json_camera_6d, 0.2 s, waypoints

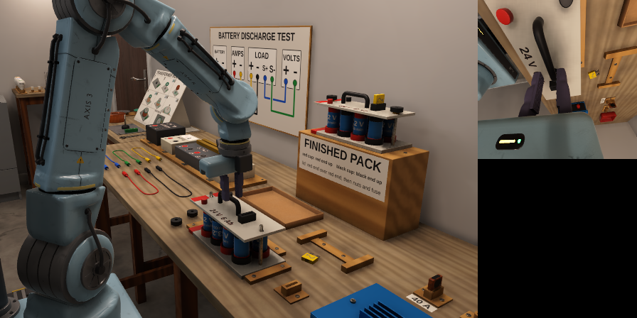R -5 72 908, 3 95 31, 84 -19 50, 22. Camera 467, 0 -96 -29
{"arm": {"position": [-0.005, 0.072, 0.908], "rotation": [-0.535, -0.249, 0.807, 0.844, -0.192, 0.501], "gripper": 0.022}}

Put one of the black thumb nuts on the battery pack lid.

{"arm": {"position": [-0.027, 0.048, 0.920], "rotation": [-0.833, -0.164, 0.529, 0.553, -0.273, 0.787], "gripper": 0.025}}
